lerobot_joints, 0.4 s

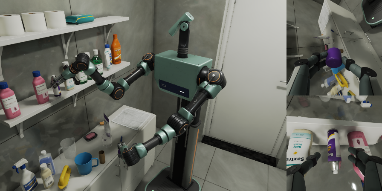R joints 58 11 88 -39 -110 -56, 633 -474 652, 32 -71 -63, 92 39 2, 70, tips 0 -44 145, 12 43 146, -12 43 146. L joints 41 -14 42 -139 100 77, 521 -73 284, -37 -72 -59, 24 54 -81, 33, tips 0 26 145, 12 -24 146, -12 -25 146. Torso joints 880. Camera 1095 618 1135, -65 -59 -47, -67 74 0
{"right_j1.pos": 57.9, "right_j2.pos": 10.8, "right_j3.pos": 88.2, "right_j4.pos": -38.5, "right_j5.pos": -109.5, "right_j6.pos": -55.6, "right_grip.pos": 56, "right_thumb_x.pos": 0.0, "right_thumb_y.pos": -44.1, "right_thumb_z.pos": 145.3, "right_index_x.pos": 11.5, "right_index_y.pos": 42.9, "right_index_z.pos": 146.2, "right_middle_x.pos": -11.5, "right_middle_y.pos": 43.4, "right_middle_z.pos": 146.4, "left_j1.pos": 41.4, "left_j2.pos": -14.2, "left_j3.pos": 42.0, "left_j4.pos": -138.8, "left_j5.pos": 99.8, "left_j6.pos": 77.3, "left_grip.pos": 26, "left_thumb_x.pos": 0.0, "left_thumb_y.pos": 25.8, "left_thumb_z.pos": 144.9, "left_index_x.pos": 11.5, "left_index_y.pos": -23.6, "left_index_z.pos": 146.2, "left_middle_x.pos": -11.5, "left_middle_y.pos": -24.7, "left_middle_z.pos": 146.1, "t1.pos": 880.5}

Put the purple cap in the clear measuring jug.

{"right_j1.pos": 47.2, "right_j2.pos": 1.8, "right_j3.pos": 104.6, "right_j4.pos": -40.4, "right_j5.pos": -107.9, "right_j6.pos": -64.6, "right_grip.pos": 57, "right_thumb_x.pos": 0.0, "right_thumb_y.pos": -45.5, "right_thumb_z.pos": 144.8, "right_index_x.pos": 11.5, "right_index_y.pos": 43.9, "right_index_z.pos": 146.2, "right_middle_x.pos": -11.5, "right_middle_y.pos": 44.3, "right_middle_z.pos": 146.3, "left_j1.pos": 41.5, "left_j2.pos": -14.2, "left_j3.pos": 41.9, "left_j4.pos": -138.9, "left_j5.pos": 99.7, "left_j6.pos": 77.4, "left_grip.pos": 14, "left_thumb_x.pos": 0.0, "left_thumb_y.pos": -4.7, "left_thumb_z.pos": 131.5, "left_index_x.pos": 11.5, "left_index_y.pos": 0.7, "left_index_z.pos": 137.2, "left_middle_x.pos": -11.5, "left_middle_y.pos": -0.3, "left_middle_z.pos": 137.0, "t1.pos": 880.5}
